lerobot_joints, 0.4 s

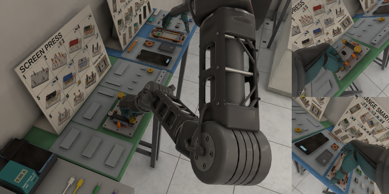R joints -67 -6 23 137 40 -39 -33, 158 -342 92, 0 0 -100, 100 0 0, 96, tips 15 -12 123, 21 106 124, 4 106 125, -13 107 122. L joints -27 65 -40 130 -13 -38 58, 237 209 59, 0 -1 -100, -90 43 -1, 0, tips 25 -50 117, 20 -57 123, 5 -61 124, -10 -43 56. Torso joints 565. Base. Camera 82 781 801, 13 -67 -73, -98 -21 2
{"right_j1.pos": -66.5, "right_j2.pos": -6.0, "right_j3.pos": 23.3, "right_j4.pos": 136.5, "right_j5.pos": 40.2, "right_j6.pos": -39.2, "right_j7.pos": -33.2, "right_grip.pos": 100, "right_thumb_x.pos": 15.0, "right_thumb_y.pos": -12.1, "right_thumb_z.pos": 123.1, "right_index_x.pos": 21.1, "right_index_y.pos": 105.7, "right_index_z.pos": 124.2, "right_middle_x.pos": 4.0, "right_middle_y.pos": 106.4, "right_middle_z.pos": 125.3, "right_ring_x.pos": -12.5, "right_ring_y.pos": 106.7, "right_ring_z.pos": 121.6, "left_j1.pos": -27.3, "left_j2.pos": 65.5, "left_j3.pos": -40.0, "left_j4.pos": 130.4, "left_j5.pos": -13.2, "left_j6.pos": -38.1, "left_j7.pos": 57.9, "left_grip.pos": 0, "left_thumb_x.pos": 25.3, "left_thumb_y.pos": -49.6, "left_thumb_z.pos": 117.4, "left_index_x.pos": 20.1, "left_index_y.pos": -56.9, "left_index_z.pos": 123.0, "left_middle_x.pos": 5.4, "left_middle_y.pos": -61.2, "left_middle_z.pos": 124.5, "left_ring_x.pos": -10.3, "left_ring_y.pos": -43.2, "left_ring_z.pos": 55.5, "t1.pos": 565.4, "forward.pos": 0.0, "left.pos": 0.0, "turn_left.pos": 0.0}

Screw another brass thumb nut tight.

{"right_j1.pos": -66.8, "right_j2.pos": -6.2, "right_j3.pos": 22.9, "right_j4.pos": 136.5, "right_j5.pos": 40.0, "right_j6.pos": -39.0, "right_j7.pos": -33.4, "right_grip.pos": 100, "right_thumb_x.pos": 14.9, "right_thumb_y.pos": -12.0, "right_thumb_z.pos": 123.1, "right_index_x.pos": 21.1, "right_index_y.pos": 105.6, "right_index_z.pos": 124.3, "right_middle_x.pos": 3.9, "right_middle_y.pos": 106.3, "right_middle_z.pos": 125.3, "right_ring_x.pos": -12.6, "right_ring_y.pos": 106.7, "right_ring_z.pos": 121.6, "left_j1.pos": -27.8, "left_j2.pos": 66.5, "left_j3.pos": -39.6, "left_j4.pos": 130.2, "left_j5.pos": -13.3, "left_j6.pos": -37.9, "left_j7.pos": 58.5, "left_grip.pos": 0, "left_thumb_x.pos": 17.7, "left_thumb_y.pos": -38.2, "left_thumb_z.pos": 121.5, "left_index_x.pos": 22.8, "left_index_y.pos": -60.8, "left_index_z.pos": 123.8, "left_middle_x.pos": 6.9, "left_middle_y.pos": -59.3, "left_middle_z.pos": 122.1, "left_ring_x.pos": -10.3, "left_ring_y.pos": -42.2, "left_ring_z.pos": 60.5, "t1.pos": 565.5, "forward.pos": 0.1, "left.pos": 0.3, "turn_left.pos": 0.0}
